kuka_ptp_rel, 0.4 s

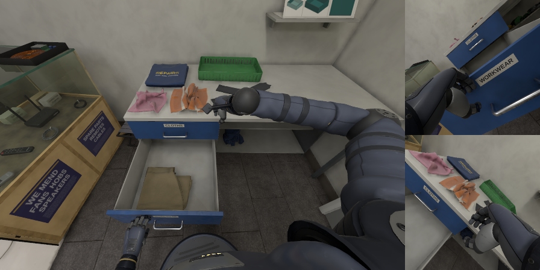R joints 74 56 -76 122 39 -76 69, 549 -199 516, 18 0 -98, 98 0 18, 31, tips 15 24 124, 21 70 125, 4 70 125, -12 70 121, -28 73 109. L joints -29 36 -36 95 -114 -32 137, 309 193 155, 55 -15 -82, -79 22 -57, 31, tips 15 -23 124, 21 -70 125, 4 -69 125, -12 -70 121, -28 -73 109. Torso joints 633. Base. Head -14 49. Camera 124 -19 924, 64 -16 -75, -25 -97 0

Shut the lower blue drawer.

R: PTP_REL {A1 0.02, A2 -0.03, A3 0.00, A4 0.03, A5 -0.01, A6 -0.06, A7 0.03}
L: PTP_REL {A1 0.00, A2 0.03, A3 -0.02, A4 -0.01, A5 -0.02, A6 -0.04, A7 0.06}
L: GRIP(37.1)
SET_base({forward 15.6, left 0.0, turn_left -0.02})
